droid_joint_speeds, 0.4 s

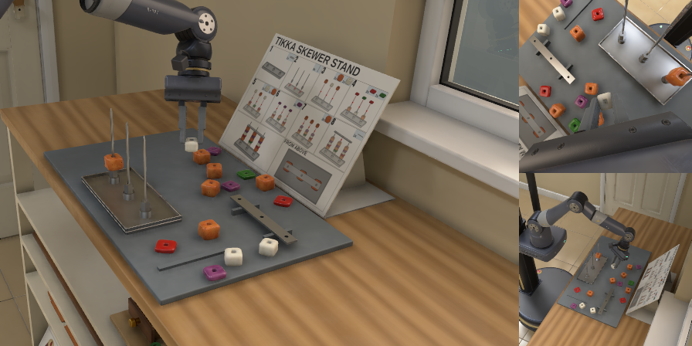R joints -5 55 54 -19 85 -52, 602 -29 118, -20 -35 -92, -87 49 0, 24. Torso joints 532. Base. Camera 56 -1072 585, 51 75 -42, 84 -54 6

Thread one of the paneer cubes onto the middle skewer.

[0.08, -0.16, -0.18, 0.19, 0.52, 0.52, 0.81, 0.000, 0.000, 0.000, 0.000]
